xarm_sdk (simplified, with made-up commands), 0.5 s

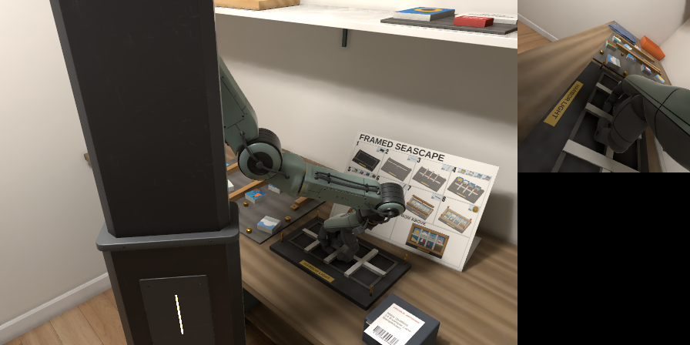R 119 -397 15, -6 6 -100, 80 60 -1, 5, tips 22 38 129, 24 70 130, 8 54 76, -14 52 68. Base. Camera -776 -137 782, 88 -5 -47, -7 -100 -3
arm.set_servo_cartesian([119.2, -397.3, 14.9, -179.3, -5.1, 126.5])
arm.set_gripper_position(38)
arm.move_thumb(21.9, 38.2, 128.7)
arm.move_index(24.4, 70.3, 130.2)
arm.move_middle(7.9, 54.5, 75.9)
arm.move_ring(-14.1, 52.1, 67.6)
base.move(0.0, 0.0, 0.0)

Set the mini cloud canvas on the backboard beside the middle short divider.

arm.set_servo_cartesian([119.3, -397.5, 65.6, -179.4, -5.1, 126.5])
arm.set_gripper_position(85)
arm.move_thumb(21.9, 34.7, 128.6)
arm.move_index(23.4, 77.3, 130.2)
arm.move_middle(7.9, 52.2, 87.8)
arm.move_ring(-13.0, 48.1, 78.7)
